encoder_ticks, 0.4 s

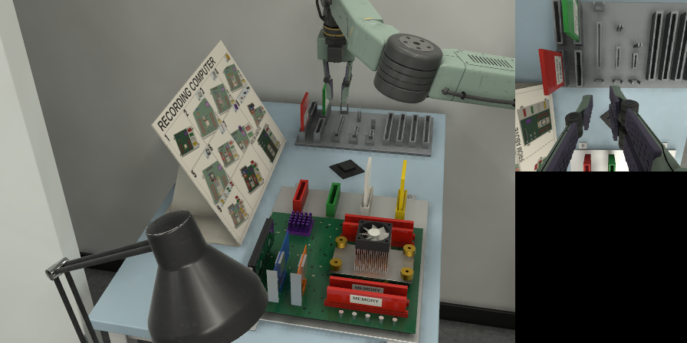R joints -31 104 85 97 74 90 22, 710 -189 149, 0 -7 -100, -100 0 0, 22. Torso joints 617. Base. Camera 512 1165 809, 24 -81 -54, -97 -25 -5
1700,3231,3013,3156,2888,3069,2298,22,617,0,0,2048

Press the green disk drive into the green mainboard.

1870,3219,3047,2980,2907,3060,2308,22,617,0,0,2048
